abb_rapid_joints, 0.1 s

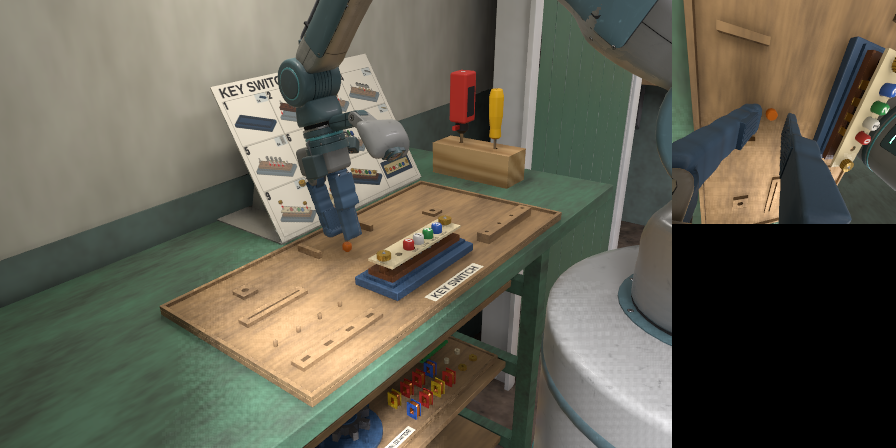R joints -15 50 89 -1 58 -93, 554 132 49, -28 -10 -96, -91 -30 30, 29. Torso joints 219. Camera -243 485 442, 85 -35 -40, -41 -91 -6
MoveAbsJ [-14.7,49.9,89.4,-1.5,57.7,-92.8], vmax, fine, tool0;
g_MoveTo 29.0;
Set_torso [219.2];

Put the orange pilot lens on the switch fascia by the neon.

MoveAbsJ [-14.7,50.3,89.5,-1.4,57.4,-92.4], vmax, fine, tool0;
g_MoveTo 22.0;
